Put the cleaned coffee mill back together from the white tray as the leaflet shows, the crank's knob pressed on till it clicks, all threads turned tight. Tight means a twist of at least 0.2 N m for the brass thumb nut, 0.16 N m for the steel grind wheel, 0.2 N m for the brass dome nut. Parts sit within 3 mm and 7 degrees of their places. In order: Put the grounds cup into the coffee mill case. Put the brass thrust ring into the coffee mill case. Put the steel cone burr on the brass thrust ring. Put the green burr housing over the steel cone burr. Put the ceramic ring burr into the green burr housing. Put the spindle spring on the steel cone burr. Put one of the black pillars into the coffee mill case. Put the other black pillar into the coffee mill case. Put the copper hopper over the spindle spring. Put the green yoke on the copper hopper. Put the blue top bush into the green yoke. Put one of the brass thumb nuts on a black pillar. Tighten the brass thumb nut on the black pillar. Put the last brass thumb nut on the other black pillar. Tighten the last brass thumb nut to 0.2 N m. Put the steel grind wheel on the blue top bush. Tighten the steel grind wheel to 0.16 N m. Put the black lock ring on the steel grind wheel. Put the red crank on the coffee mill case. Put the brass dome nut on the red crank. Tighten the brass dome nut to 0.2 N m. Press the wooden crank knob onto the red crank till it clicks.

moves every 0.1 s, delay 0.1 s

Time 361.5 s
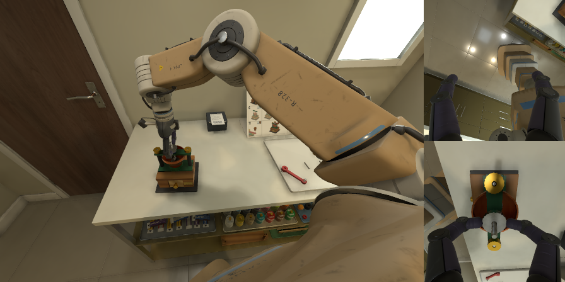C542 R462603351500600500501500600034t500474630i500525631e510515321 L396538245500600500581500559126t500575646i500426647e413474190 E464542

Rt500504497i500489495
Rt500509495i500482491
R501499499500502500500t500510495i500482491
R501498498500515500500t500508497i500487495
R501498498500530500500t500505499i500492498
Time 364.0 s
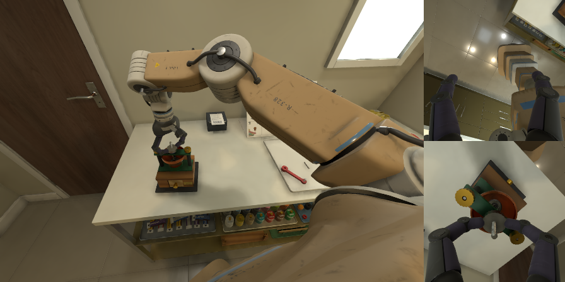C542 R462603351500600500418500442030t500476630i500523630e508523322 L396538245500600500581500559126t500575646i500426647e412474191 E464542

R501499500500560501500e498502499
R501499500500558501500e498502499
R501499500500559500500e498502499
R502499500500559500500e498501498
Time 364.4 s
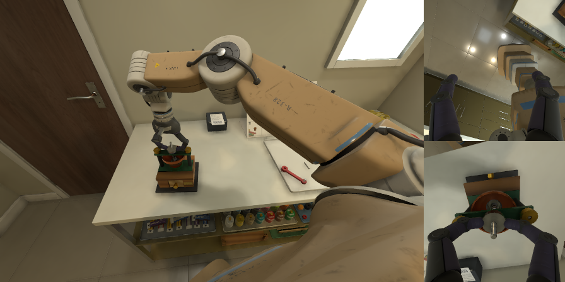C542 R462603351500600500403500524030t500476630i500522630e508524322 L396538245500600500581500559126t500575646i500426647e412474191 E464542

R502499500500558500500e498503499
R502499499500558501500
R502499499501559501500e497507499
R502499499500556500500e496505498
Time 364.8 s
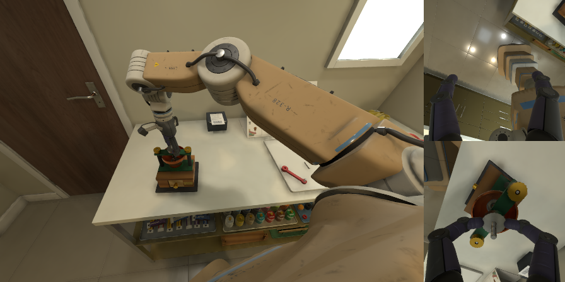C542 R462603351500600500454500589030t500476630i500522630e508524322 L396538245500600500581500559126t500575646i500426647e413474191 E464542

R502499499500535500500
hold
hold
hold
